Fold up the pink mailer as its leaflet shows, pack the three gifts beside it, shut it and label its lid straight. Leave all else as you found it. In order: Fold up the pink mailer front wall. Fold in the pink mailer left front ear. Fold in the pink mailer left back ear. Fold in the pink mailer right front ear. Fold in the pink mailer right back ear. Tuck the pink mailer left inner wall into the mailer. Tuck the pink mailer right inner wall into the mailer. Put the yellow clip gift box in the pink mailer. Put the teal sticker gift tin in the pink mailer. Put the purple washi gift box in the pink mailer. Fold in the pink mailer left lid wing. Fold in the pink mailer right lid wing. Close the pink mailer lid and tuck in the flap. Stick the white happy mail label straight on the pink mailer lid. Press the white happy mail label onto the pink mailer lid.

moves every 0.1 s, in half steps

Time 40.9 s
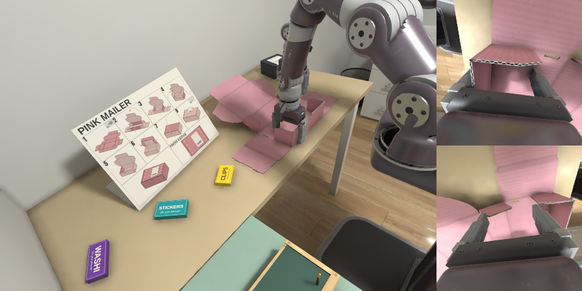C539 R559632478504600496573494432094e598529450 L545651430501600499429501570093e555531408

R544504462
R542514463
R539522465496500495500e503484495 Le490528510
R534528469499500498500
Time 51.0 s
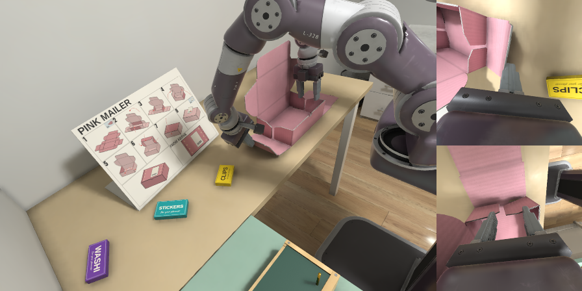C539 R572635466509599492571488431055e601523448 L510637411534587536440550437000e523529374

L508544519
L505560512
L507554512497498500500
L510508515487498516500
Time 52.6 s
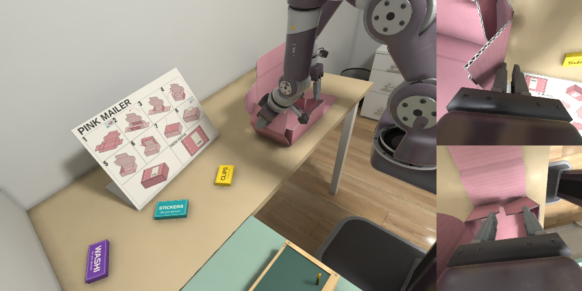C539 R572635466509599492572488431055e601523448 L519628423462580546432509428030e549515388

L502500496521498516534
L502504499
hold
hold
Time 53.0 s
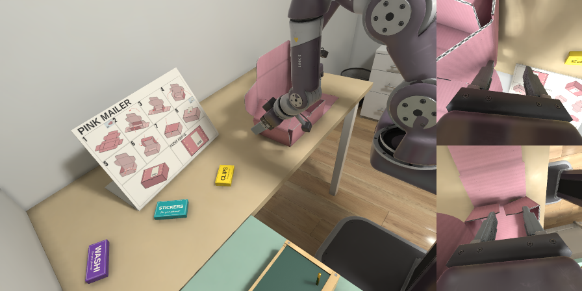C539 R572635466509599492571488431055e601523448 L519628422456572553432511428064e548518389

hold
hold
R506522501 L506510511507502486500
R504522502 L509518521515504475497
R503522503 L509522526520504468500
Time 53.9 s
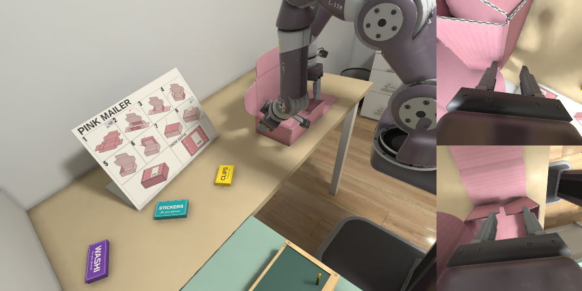C539 R571635467509599492571488431055e601524448 L524631430475572565436538433049e542522388

L529504541488502507495
L529512538483502514500
L522520533478502518500
L515526524474502516500
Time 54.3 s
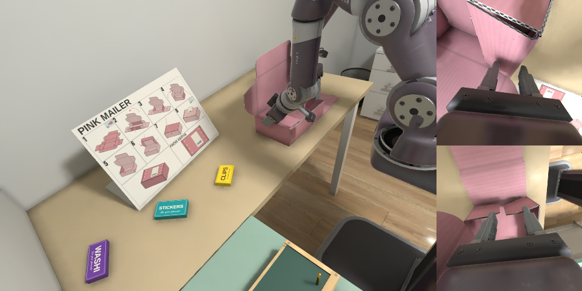C539 R571636467509599492572488431055e601524448 L529633437468576556432523430044e552521396

L504528515470502514500
L499530508470500511500
L496532508474500509500
L497532505478500505500
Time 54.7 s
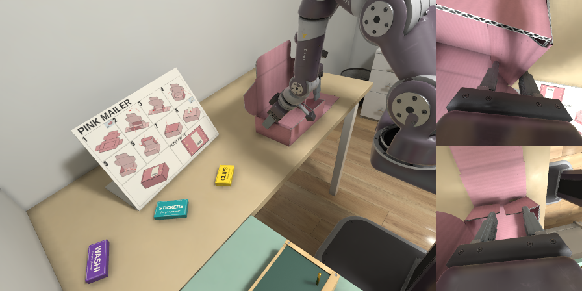C539 R571636467509599492572488431055e601524448 L529639438463583541431504428045e557524401

L496532508483502501497
L495530504
L494526502497500500492
L493524498
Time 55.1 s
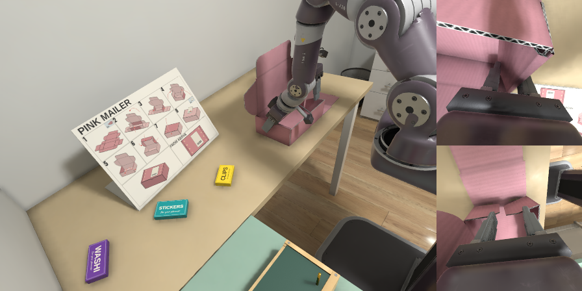C539 R571635467509599492572488431055e601524448 L528643438463586536430500428037e556527404

L492522496500500500490
L485518491500500500492
L481514487500498500490
L481512487498498501477
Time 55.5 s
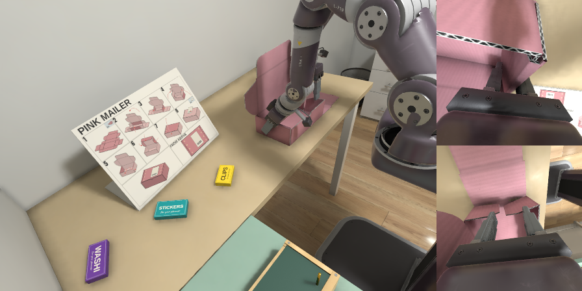C539 R572635467508599492572488431055e601524448 L527644437464585537430501429032e554529404

hold
hold
hold
L487510490
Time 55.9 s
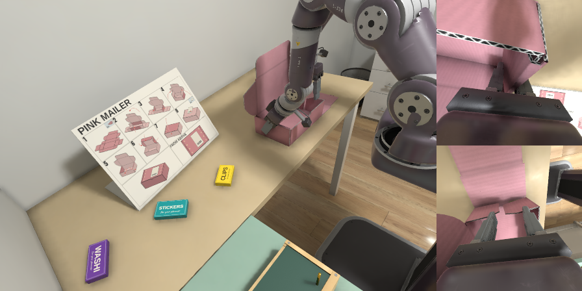C539 R572635467509599492572488431056e601524448 L526644437465585538430503429025e553529403

hold
hold
hold
hold
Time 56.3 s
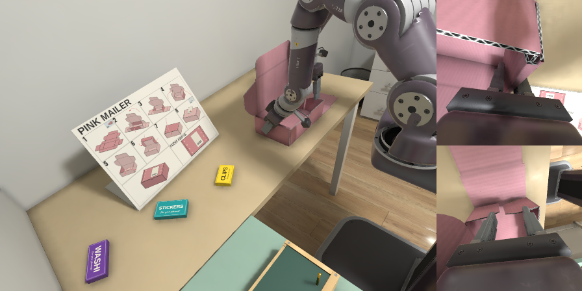C539 R572635467509599492572488431056e600524448 L526644437465585539429503429023e553529403

hold
hold
hold
L490508490
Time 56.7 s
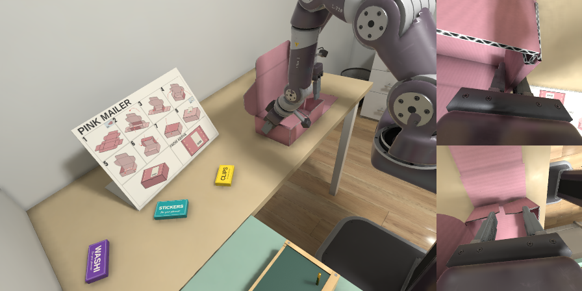C539 R572635467509599492572488431056e600524448 L526644437465585539429503429020e553529403

hold
hold
hold
hold
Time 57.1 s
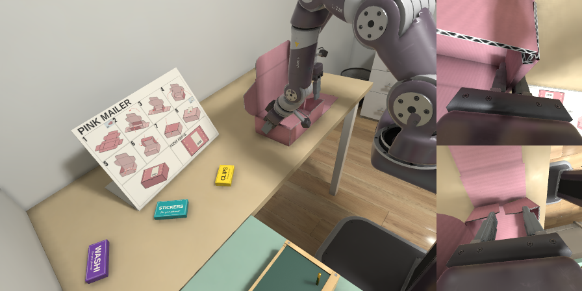C539 R572635467509599492572488431055e600524448 L526644436464585538430503429017e553528403

L491508492
L490508490494498502500
hold
hold
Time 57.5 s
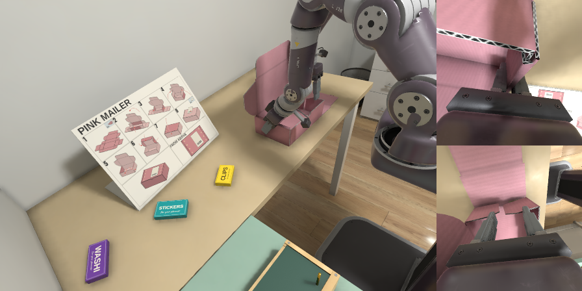C539 R572635467509599492572488431055e600524448 L525644436464585538430502429016e553528403

R497500500
hold
L492508494
hold
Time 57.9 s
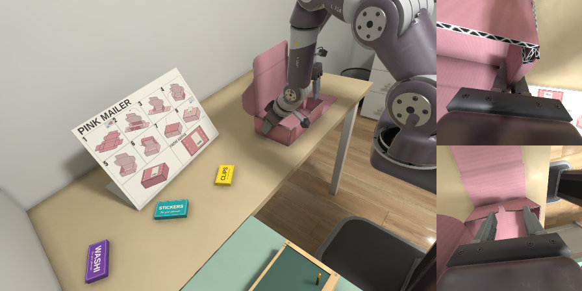C539 R571635467509599492572488431057e601523448 L525644436464585537430502429015e553528402

hold
R500500500
hold
hold
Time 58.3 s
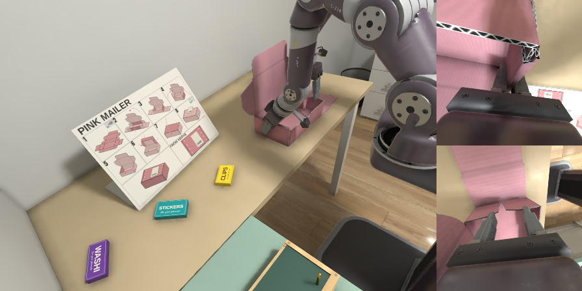C539 R571635468509599492572488431057e601523448 L525644436464586537430501429015e553528402

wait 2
R499498498500500500500
hold
R502500499
hold
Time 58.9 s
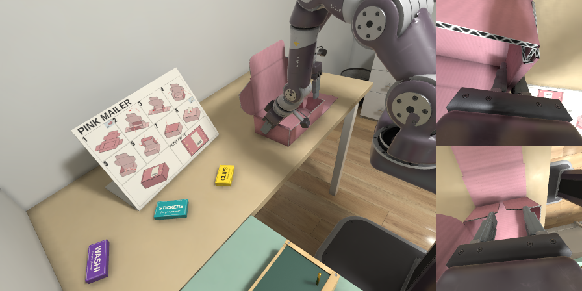C539 R571634468508599492572489431057e601523447 L525644436464586537430501429015e553528402

hold
hold
R502514496500500500503 L496504495
R505526493501500502500 L496502495
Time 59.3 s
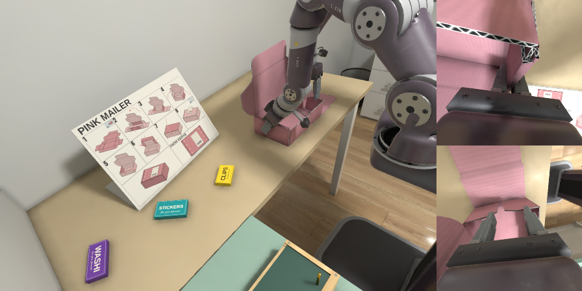C539 R571635468508599493572489431059e601523447 L525644436464586537430501428015e553528403

R503524497503500503500 L499498496
L499496496
R505522496501500502500
hold
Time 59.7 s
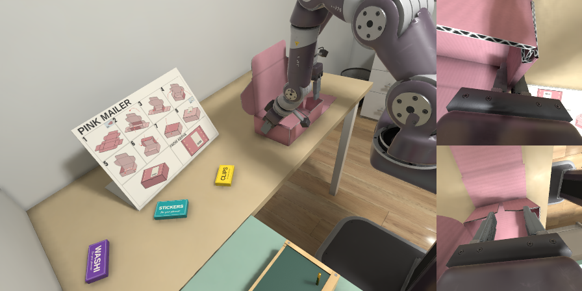C539 R571635468507600494572491431059e601523447 L525644436463586536430501428015e553528403

hold
hold
L497498497495500504500
L496498495492500509500
L495498494490500510500
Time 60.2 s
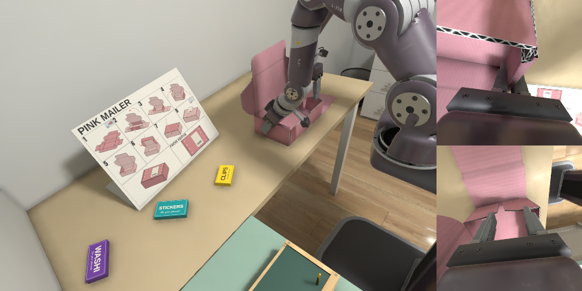C539 R571635468507600494572491431059e601523447 L525644436462586535430498428014e554528403

L495498494490500510500
hold
L496500495494498505500
hold
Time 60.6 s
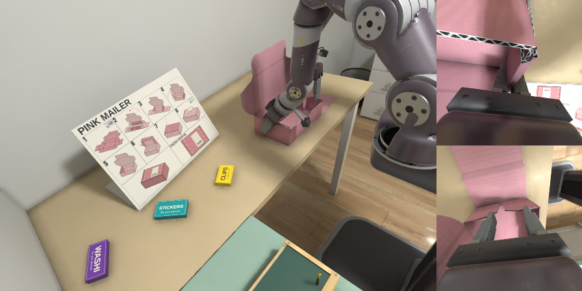C539 R571635468507600494572491431059e601523447 L524644435459585532430493429014e555528404

hold
L496510495497498503504
L496520495
L496526495
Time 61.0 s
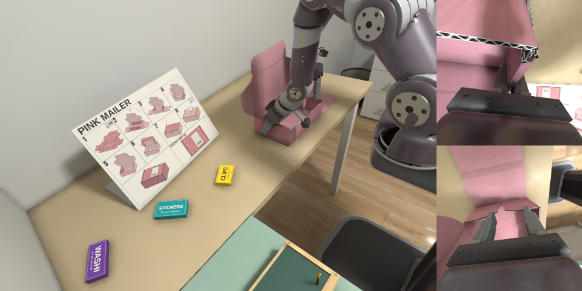C539 R571635468507600494572491431059e601523447 L524644435459585532430493428015e555528404

L496532495498500501504
L496540495
L495542494497498503504
L495536494497498503500
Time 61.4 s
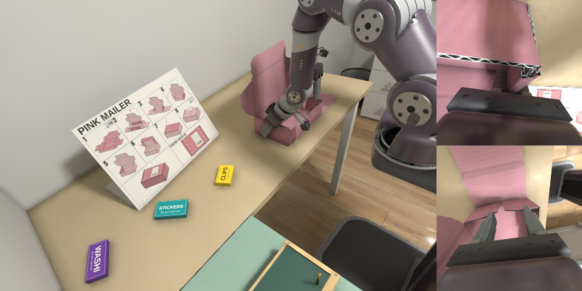C539 R571635468507600494572491431059e601523447 L524647435459586532430494428016e554531405

hold
L496524495
hold
hold
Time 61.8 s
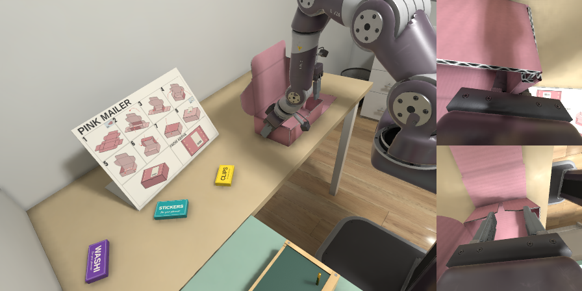C539 R571635468507600494572491431059e601523447 L524648435460586532430494428015e554532406

R501510502504500505500 L496522495
R499496508506500508500 L496520495
R500484516509500511500
R504478520509506511490 L496518495
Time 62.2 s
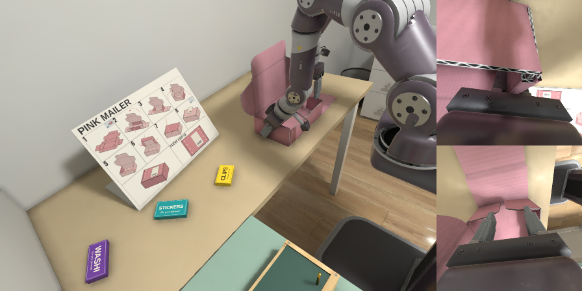C539 R571634469503600498572496431060e603521447 L524648435460586532430494428015e554531405

R516482523505528506500
R528492528503550503490
R539500535500562500500
R545506538500564500490
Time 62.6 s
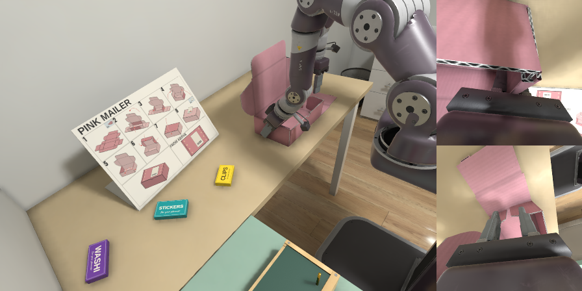C539 R577632475499600500549500413040e608518449 L524648435460586532430494428015e554531405

R546510540500564500500
R546512540502564499492
R541518541500562497500
R537522545500560500493
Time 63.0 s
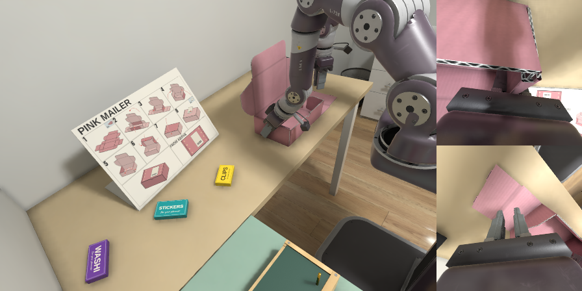C539 R586634484500600500505500400022e612519455 L524648435460586532430494428015e554531405

R534526547500560500500
R532528549502560499493
R531530550502560499500
R529530548502560499493
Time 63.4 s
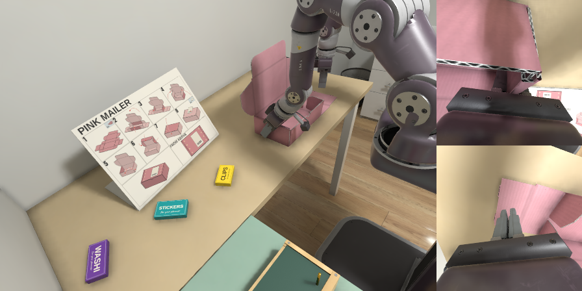C539 R593640494500600500462500407007e616525463 L524648435460586532430494428015e554531405

R528530544500560500500
R523532538500556500500
R516534526502536499500
R510534515
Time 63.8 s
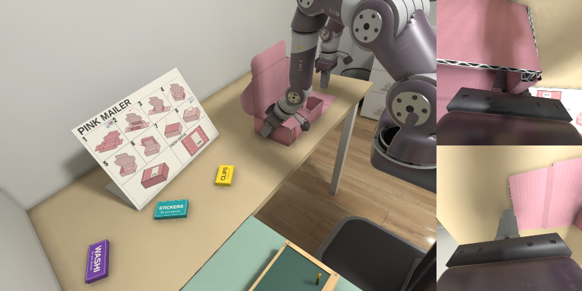C539 R598647502500600499431499428000e618532469 L524648435460586532430494429015e554531405

R505522506
hold
R497500500501500502500
hold
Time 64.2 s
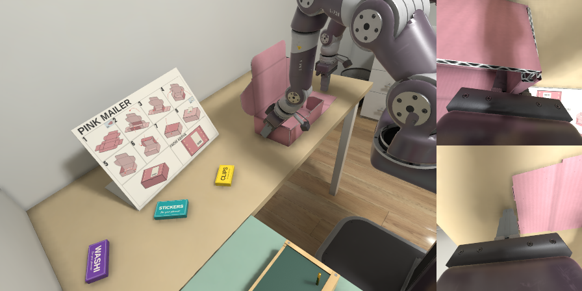C539 R599650503500600500430500428000e618534471 L524648435460586531430494429015e554531405

hold
R499498498
hold
R499504498
R496514498
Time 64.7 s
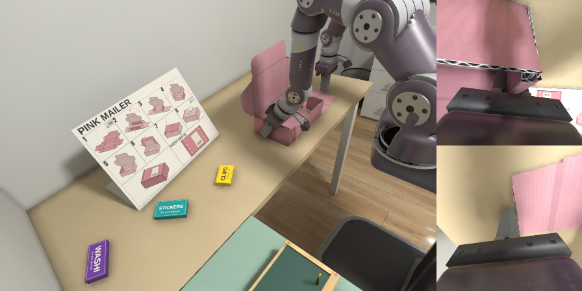C539 R599651503500600500430500428000e618535471 L524648435460586531430494428015e554531405

R493518495
R492512494
R494504492
R492502491
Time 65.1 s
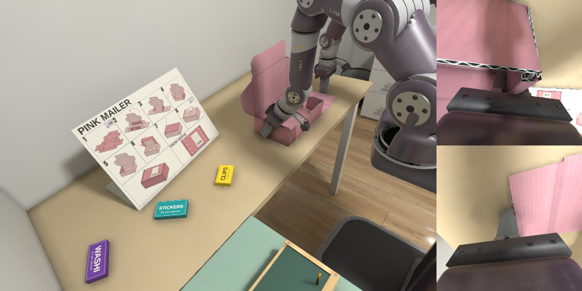C539 R598653502500600500430500428000e617536471 L524648435460586531430494429015e554531405

R492502491
R494502492
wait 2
R496500495
R496498495
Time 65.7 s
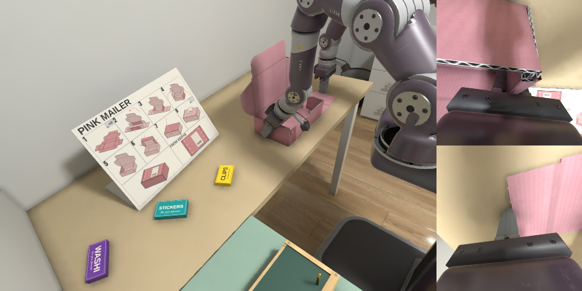C539 R597653502500600500430500428000e616536471 L524648435460586531430494429015e554531405

R496494495
R495488494
R494480492
R491474492
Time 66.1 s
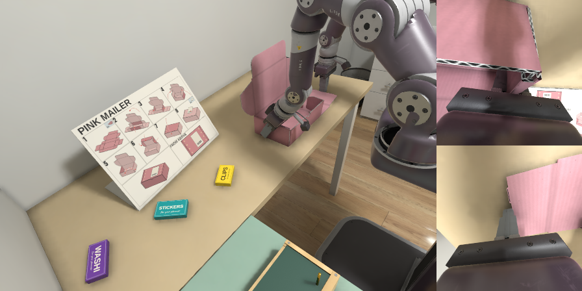C539 R597650501500600501430500428000e616534470 L524648435460586531430494429015e553531405

R488470489
R487466487
R484464484
R482466481
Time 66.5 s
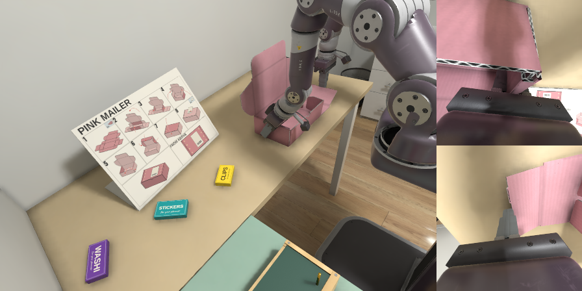C539 R595643500500600501431500428000e617529467 L524648435460586531430494428015e553531405

R481470480
R483476483497500503500
R501492502489500509500
R523512522480500519500
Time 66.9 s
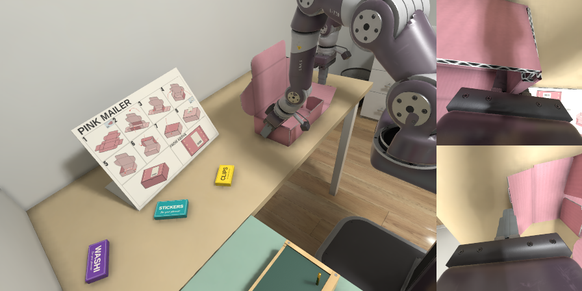C539 R594640499496600496431494428000e617526465 L524648435460586531430494428015e554531405

R532536533475500526500
R527550527473500527500
R513556513473500524500
R499548498476500525500
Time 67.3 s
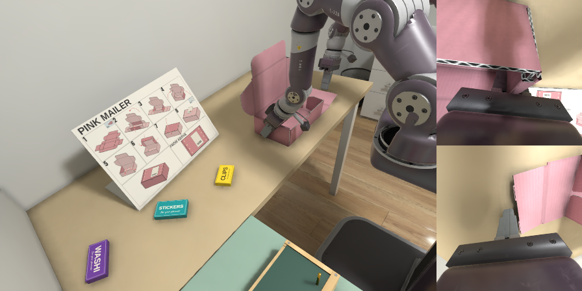C539 R599650503478595477434468432000e626538477 L524648435460586531430494428015e554531405

R483522483482500520500
R474492475487500513500
R470466473490500510500
R471448477490500510500
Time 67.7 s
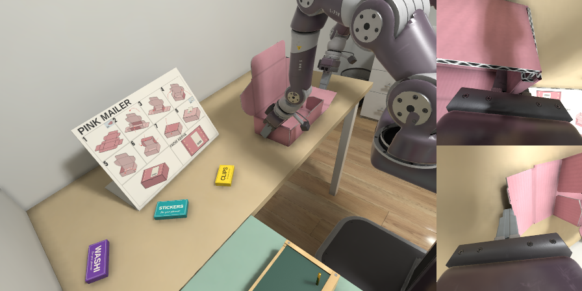C539 R595647500469590469438456435000e628542479 L524648435460586531431494428015e553531405

R462444472489500509500
R452446473491500508500
R448460475
R453482477
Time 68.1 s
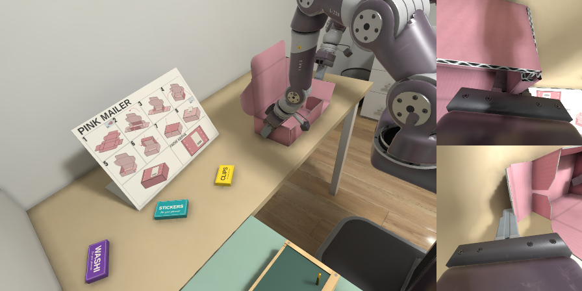C539 R586638495465587464440450437000e625536475 L524648435460586531431494428015e554531405

R466516484
R478544492
R486560496 L497516500
R489552496503502497500
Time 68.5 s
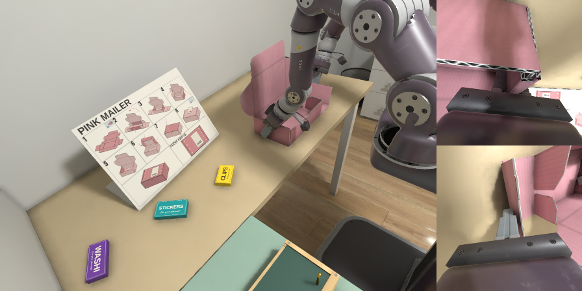C539 R582645493465587464440450437000e621541476 L524648435460586531431494428015e554531405

R487508487518502488500
R483460483533504478500
R481446480544504474500
R481460480548504476500
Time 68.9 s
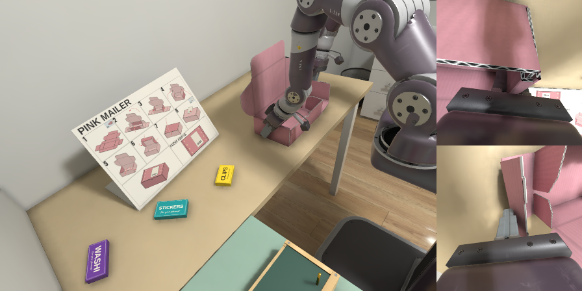C539 R579640491478597487433475430000e616530467 L524648435460586531431494428015e554531405

R485468481548504479500
R482468481547504485500
R473466473542502507500
R465466467538500528500
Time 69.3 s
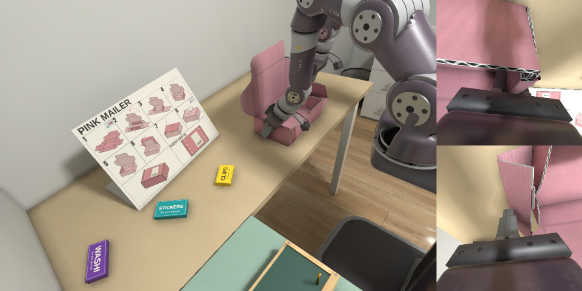C539 R575633486480596519431500428000e611519453 L524648435460586531431494428015e554531405

R476472473535500539500
R489480483535500539540
R495486491533500540540
R503490497532500536540
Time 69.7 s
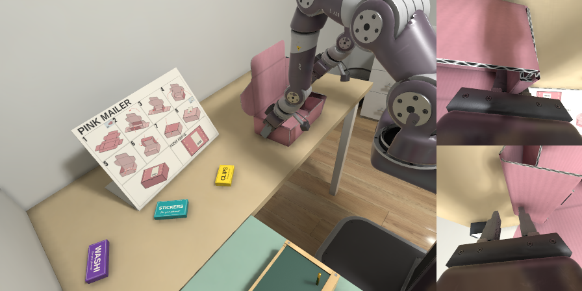C539 R573629484455579542430498428052e613516447 L524648435461587531430494428015e553531405

R503496497521500522524
hold
hold
hold
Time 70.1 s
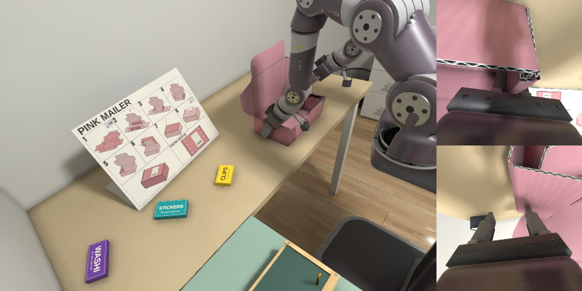C539 R574629484450573547430499428063e613519448 L524648435461587531430494428015e553531405

R495510494483498511500
R490518490466496525500
R488524489457496530500
R487522487459496526500
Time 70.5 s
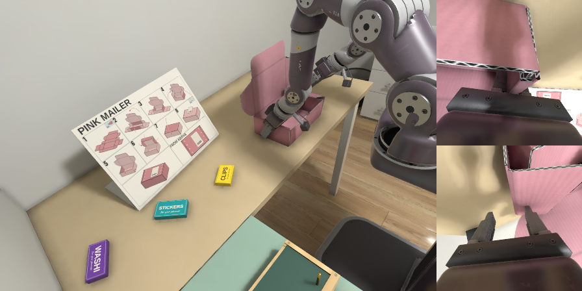C539 R572631482439572533433476430064e616521454 L524648435461586531430494428015e553531405

R480512482471498516500
R473504476488498505486
R464502472501498494500
R462504472507498489487
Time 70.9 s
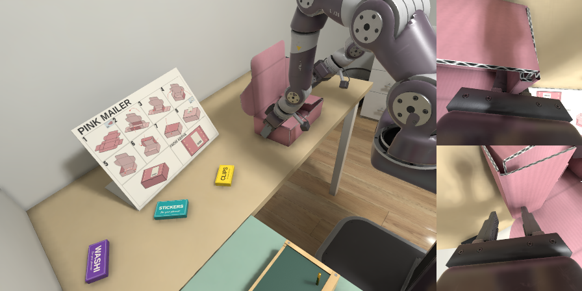C539 R566632477436573523436465432043e614523455 L524648435461586531430494428015e553531405

R464510475513500484500
R469518479518500480500e451504460 Le505518509
R480524485518498475500
R488528495516498472500
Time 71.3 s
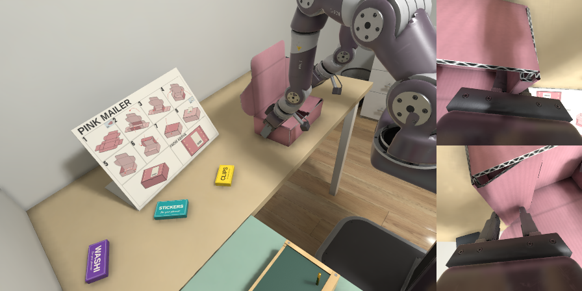C539 R561636473447578532432483429043e605523447 L524648435461586531430494428015e554531405

R493528501511500473500
R494528502510500474500
R494530505505498478500
R495530504502498483500
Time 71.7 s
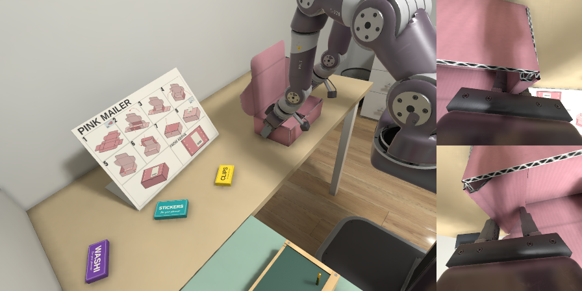C539 R561641474459584536431497428044e600525443 L524648435461586531430494428015e554531405

R497530505501500492497
R501524507500500497490
R504524507498500501490
R504522507500500500490
